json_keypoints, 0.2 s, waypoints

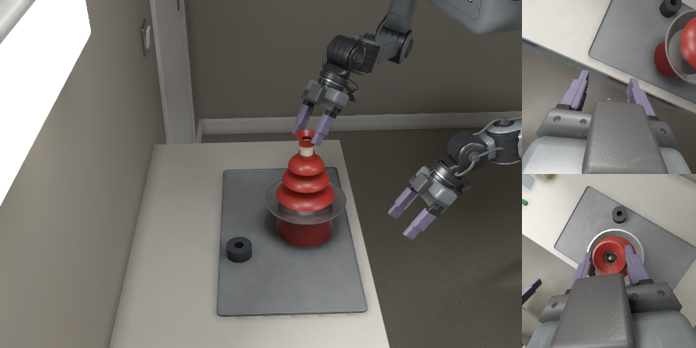R 414 1 1153, 51 26 -82, 45 -89 -1, 52. L 271 240 1042, 62 0 -79, 0 -100 0, 66. Base. Camera 850 1208 1918, -21 -80 -56, -96 27 -2
{"right": {"points": [352.9, -31.2, 1251.4, 398.0, 32.7, 1153.5, 430.5, -31.7, 1153.0]}, "left": {"points": [197.7, 240.1, 1136.8, 271.4, 196.6, 1042.3, 271.6, 282.9, 1042.1]}, "base": [0.0, 0.0, 0.000]}

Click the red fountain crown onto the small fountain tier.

{"right": {"points": [352.8, -31.2, 1244.4, 400.2, 28.4, 1146.5, 428.3, -27.4, 1146.1]}, "left": {"points": [197.7, 240.1, 1136.8, 271.4, 196.6, 1042.3, 271.7, 282.9, 1042.1]}, "base": [0.1, -0.3, 0.000]}
